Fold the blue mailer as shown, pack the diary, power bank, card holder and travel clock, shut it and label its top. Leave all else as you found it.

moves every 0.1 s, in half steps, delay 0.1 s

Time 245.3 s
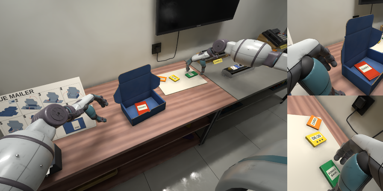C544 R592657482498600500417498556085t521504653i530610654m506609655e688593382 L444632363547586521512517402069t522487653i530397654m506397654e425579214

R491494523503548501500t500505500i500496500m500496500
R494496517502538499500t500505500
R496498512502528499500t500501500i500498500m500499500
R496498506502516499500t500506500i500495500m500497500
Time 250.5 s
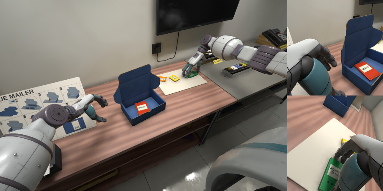C544 R589666487499600499411498454110t521493653i530623655m506623655e642589400 L444632363547586521512517402069t522487653i530397654m506397654e424576214

R509498490 L507500489 B506500501
R507500489 L505500492 B505500501
R505500492 L504500494 B504500500
R504502494 L503500497 B503500500
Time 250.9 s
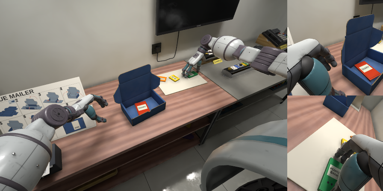C544 R590666486499600499411499454110t521493653i530623655m506623655e648592401 L444632363547586521512517402069t522487653i530397654m506397654e423574214

hold
L501500497
hold
hold
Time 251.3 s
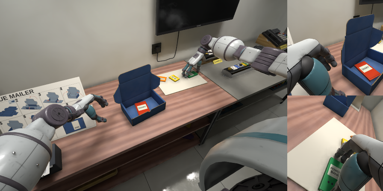C544 R590666487499600499411498454110t521493653i530623655m506623655e649592402 L444632363547586521512517402069t522487653i530397654m506397654e422573214

hold
hold
R500504500i500499500
R498506501500502500500t501504501i500497501m500499500
R499506503501502497500t501501500i500498500
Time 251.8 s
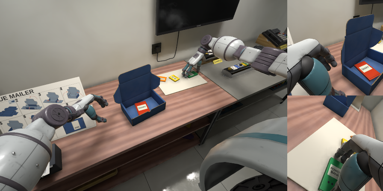C544 R590666486499600499411498454110t521493653i530623655m506623655e649592402 L444632363547586521512517402069t522487653i530397654m506397654e422573214

R499506503501502497500
Rt500505501i500497500m500497500
R500508500t500512502i500493501m500495500
Rt500515502i499491502m500494501
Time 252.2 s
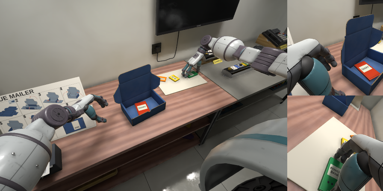C544 R589667487499600500411499455104t522496654i530619655m506622654e648592402 L444632363547586521512517402069t522487653i530397654m506397654e422573214

Rm500494501
Ri500495501
R500506500t500508500m500496500
Ri500496500
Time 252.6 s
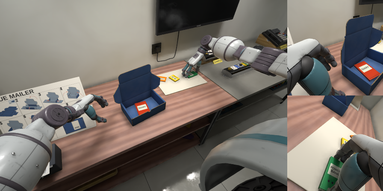C544 R589667487499600500411499455093t521503655i529614656m506619655e649592402 L444632363547586521512517402069t522487653i530397654m506397654e422573214

Rt501508500i500495500
Rt501508500i500494500m500497500
Rt501509500i500493500
Ri500492500m500496500
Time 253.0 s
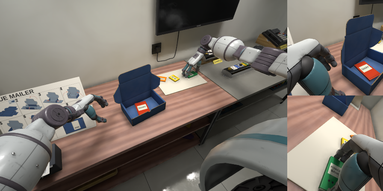C544 R589667487499600500411499455091t521504654i530614656m506617654e649592402 L444632363547586521512517402069t522487653i530397654m506397654e422573214

R503504501t501510500
R503500501
Rt501511500i500491500m500496500
R500500500
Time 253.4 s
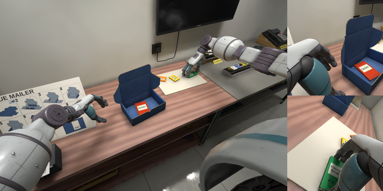C544 R589667487499600500411499455090t522505654i530614655m506616654e649592402 L444632363547586521512517402069t522487653i530397654m506397654e422573214

hold
Rt500513500i499490500m500495500
R500496500
R500474500
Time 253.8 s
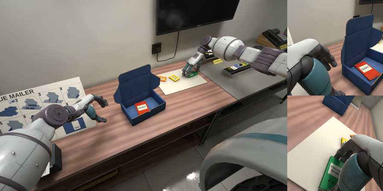C544 R589666487499600500411499455089t522504654i530613655m506614654e649592402 L444632363547586521512517402069t522487653i530397654m506397654e422573214

R497448497
R488436481500502500500
R476442460
R461460438500504500500e566508481
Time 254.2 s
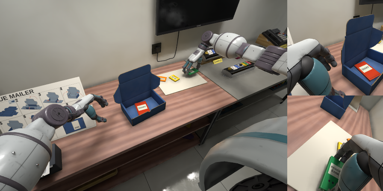C544 R588656484500600500410500456089t521504654i530612655m506614654e658591400 L444632363547586521512517402069t522487653i530397654m506397654e422573214

R447476422501506502500e564514478
R443486412499506503500e555518475
R443486412e543518477
R443488412499504503500e535514480
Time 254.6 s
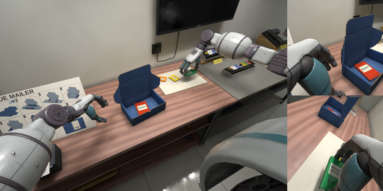C544 R577651468500600501409500459089t521504654i530612655m506614654e670594395 L444632363547585521512517402069t522487653i530397654m506397654e422573214

R443490411498506501500e530514482
R441486411497506503500e524512484
R441488411497506503500e517510489
R441486413499506503500
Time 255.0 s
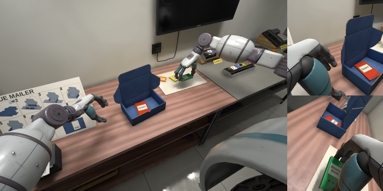C544 R566648451500600500407500462089t521504654i530612655m506614654e674596393 L444632363547585521512517402069t522487653i530397654m506397654e422573214

R441486413498506501500
R443486412498504501500
R443486411499504503500
R443486412499506503500
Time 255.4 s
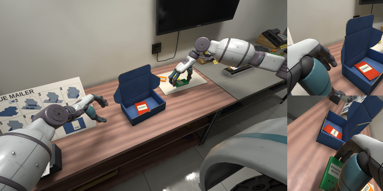C544 R554645432500600500406500466089t521504654i530612655m506614654e676597391 L444632363547586521512517402069t522487653i530397654m506397654e422573214

R440488416e484508502
R429492426499504503500e465510509
R418496437
R412500442
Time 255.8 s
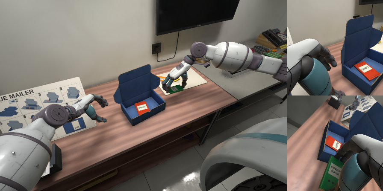C544 R541643414499600500405499470089t521504654i530612655m506614654e672600392 L444631363547586521512517402069t522487653i530397654m506397654e422573214

R410498444500502500500
R410500444
R410500449e423514510
R406504465e416510510
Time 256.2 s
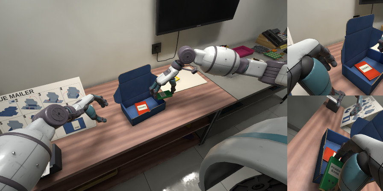C544 R519643400499600499404499471089t521504654i530612655m506614654e652605395 L444632363547586521512517402069t522487653i530397654m506397654e422573214

R402506484
R398514496
R403520503
R429550504
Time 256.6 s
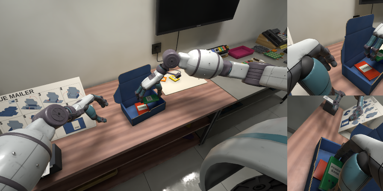C544 R498645397499600499404499471089t521504654i530612655m506614654e631607396 L444632363547586521512517402069t522487653i530397654m506397654e422573214

R458580503
R486582503
R499560503e502520489
R503538501
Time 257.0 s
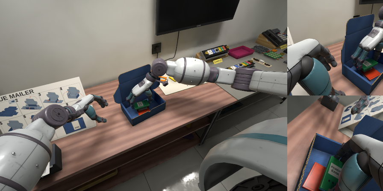C544 R490660397499600499404499471089t521504654i530612655m506614654e626613392 L444632363547586521512517402069t522487653i530397654m506397654e422573214

R503522501
R501514502
R500512500
R502508499
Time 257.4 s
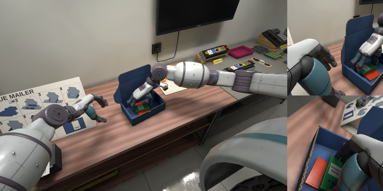C544 R490664397499600499404499471089t521504654i530612655m506614654e626614392 L444632363547586521512517402069t522487653i530397654m506397654e422573214

hold
hold
hold
R500504500
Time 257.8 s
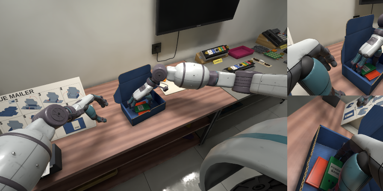C544 R490665397498600500404498471089t521504654i530612655m506614654e626615391 L444632363547586521512517402069t522487653i530397654m506397654e422573214

Rt501511501i500493501m500498500
Rt500504500i500498500m500499500
Rt500499500i500501500m500501500
R500502500
R500500500t500499500i500501500m500501500
Rt500499500i500501500m500501500
